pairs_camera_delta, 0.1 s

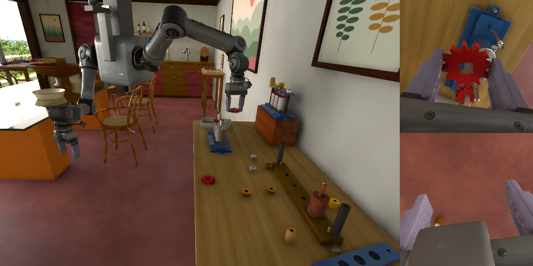R -645 101 1013, -4 92 40, -90 -20 39, 94. L 168 -118 996, -4 92 39, -98 5 -20, 55. Base. Camera 1303, 4 -92 -40

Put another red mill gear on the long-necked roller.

R: position x=+0 y=+0 z=+0 | L: position x=-10 y=-11 z=+13 rotation rx=-0.1 ry=+1.6 rz=+0.7 grip=-12 | base forward=+0 left=+0 turn_left=+0.0
